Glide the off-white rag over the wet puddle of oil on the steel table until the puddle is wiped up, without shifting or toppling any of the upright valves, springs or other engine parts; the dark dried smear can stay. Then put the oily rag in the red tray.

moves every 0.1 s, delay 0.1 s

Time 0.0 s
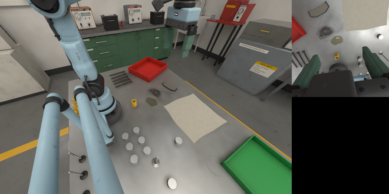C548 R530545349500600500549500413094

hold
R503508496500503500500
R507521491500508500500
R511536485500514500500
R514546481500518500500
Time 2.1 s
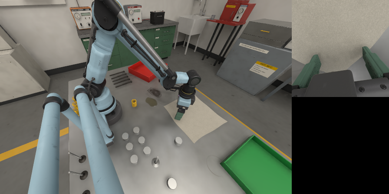C548 R547618327500600500468500405094

R500504500500501500500
R500501500
hold
hold
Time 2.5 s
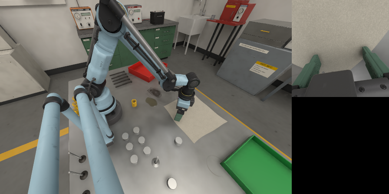C548 R547619327500600500467500406094

hold
R500501500
R500502500
R500503500
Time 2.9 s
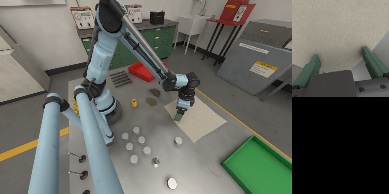C548 R547620327500600500467500406094

hold
R500502500
hold
hold
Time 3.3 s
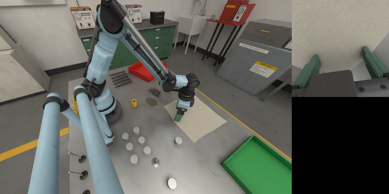C548 R547620327500600500467500406094

hold
R500501500
hold
hold
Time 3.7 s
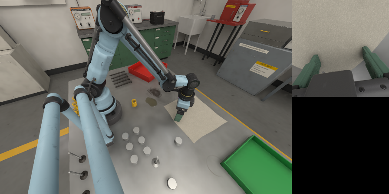C548 R547620327500600500467500406094

R500502500
hold
hold
R500501500500500500490
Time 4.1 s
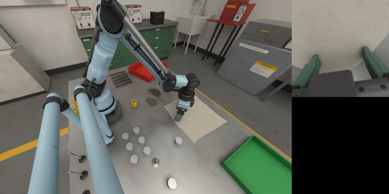C548 R547620327500600500467500406094

R500501500500500500490
R500502500500500500490
hold
R500501500500500500490
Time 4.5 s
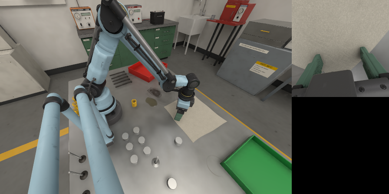C548 R547620327500600500467500406084

R500501500500500500490
R500501500500500500490
hold
hold
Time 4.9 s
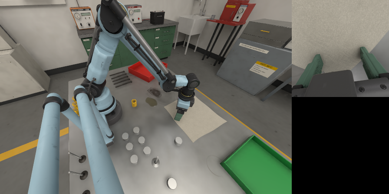C548 R547620327500600500467500406074

R500502500500500500490
R500502500500500500490
R500501500500500500490
R500501500500500500490
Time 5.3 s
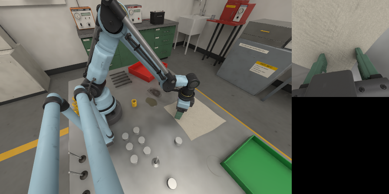C548 R547620327500600500467500406064

R500501500500500500490
hold
R500502500500500500490
R500502500500500500490
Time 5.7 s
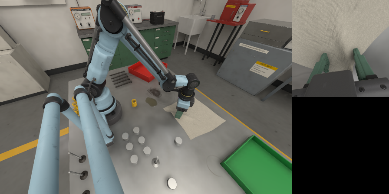C548 R547620327500600500467500406054

R500501500500500500490
hold
hold
R500502500500500500490
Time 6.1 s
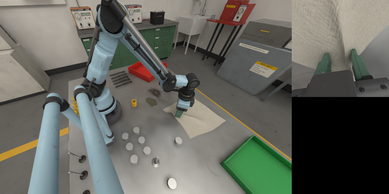C548 R547620327500600500467500406044

R500502500500500500490
R500501500500500500490
R500501500500500500490
R500501500500500500490
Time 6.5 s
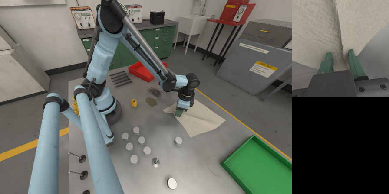C548 R547620327500600500467500406035

R500501500500500500490
R500502500500500500490
R500502500500500500490
R500501501500499500490
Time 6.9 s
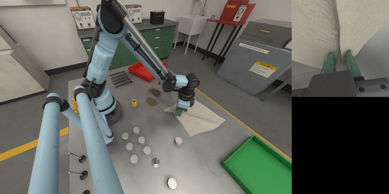C548 R547620327500600500467500406025

R500501501500499500490
R500501500500500500490
R500502500500500500492
R500502500500500500492
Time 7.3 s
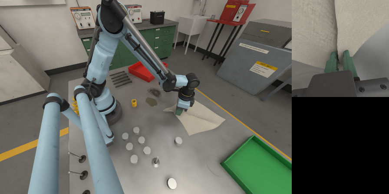C548 R547620327500600500467500405005

R500501500500500500495
hold
hold
hold
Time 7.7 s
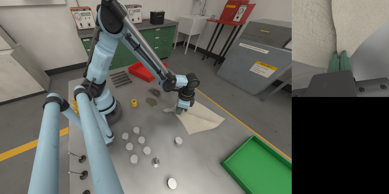C548 R547620327500600500467500405002

hold
hold
hold
hold
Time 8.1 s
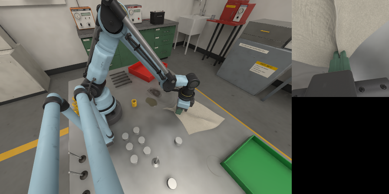C548 R547620327500600500467500405002

hold
R497502501500501500500
R489502502500504500500
R477501505500509500500
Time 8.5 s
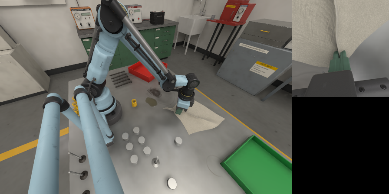C548 R546620327500600500466500406002

R466501509500513500500
R458501512500517500500
R455501516500518500500
R455501518500519500500
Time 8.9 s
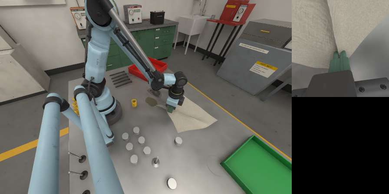C548 R529620332501600500446500416002

R457501521501519501500
R459501523501518501500
R460501526500514501500
R462501528500510500500
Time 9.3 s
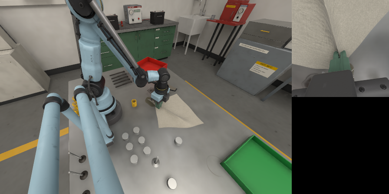C548 R514620341500600499430500429002

R465501528
R470501525
R473501519
R477501511
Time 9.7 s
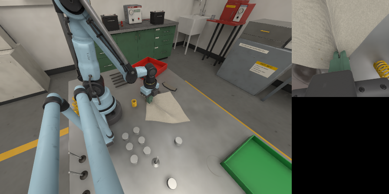C548 R504620349500600500428500431002

R483501501
R490501493
R499501485
R508501481
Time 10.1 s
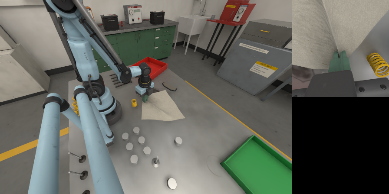C548 R500620346500600501427500431002

R517501482
R520501487
R519501496
R513501505
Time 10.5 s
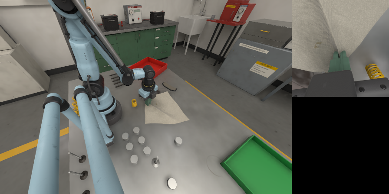C548 R506620342500600500427500431002

R504501514
R495501518
R486501518
R481501514
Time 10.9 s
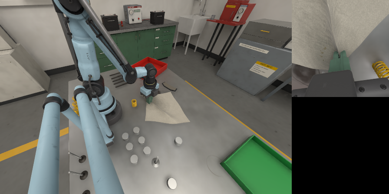C548 R505620348500600500428500431002

R481501506
R486501497
R495501488
R504501482
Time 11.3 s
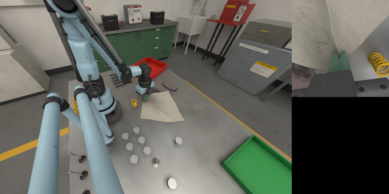C548 R500620347500600500428500431002

R514501481
R519501484
R519501492
R515501501
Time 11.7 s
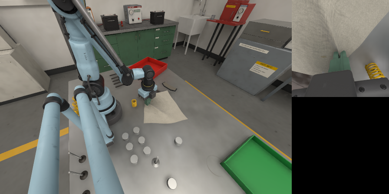C548 R505620342500600500428500431002

R507501511
R499501517
R489501519
R483501516
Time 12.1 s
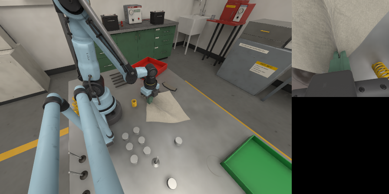C548 R506620347500600500428500431002

R480501509
R483501501
R491501491
R500501485
